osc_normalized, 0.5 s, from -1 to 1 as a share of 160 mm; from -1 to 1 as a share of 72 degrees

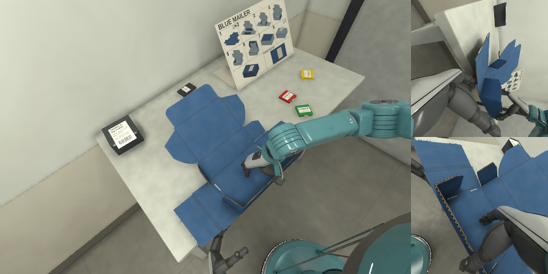R 431 -16 40, -36 -12 -92, 88 28 -38, 96, tips 16 -8 122, 21 104 125, 4 106 125. L 372 184 38, 14 -92 37, -77 14 62, 96, tips 15 12 123, 20 -106 124, 4 -106 125. Base. Camera 319 256 675, 48 -32 -82, -66 -75 -10

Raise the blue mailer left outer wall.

[0.000, 0.000, 0.000, 0.000, 0.000, 0.000, -1.00, 0.000, 0.000, 0.000, 0.000, 0.000, 0.000, 0.000, 0.000, 0.000, 0.235, -0.202, 0.274, 0.367, 0.055, -0.152, -1.00, 0.000, 0.000, 0.000, 0.006, 0.010, 0.001, 0.000, 0.000, 0.000, 0.000, 0.000, 0.000]
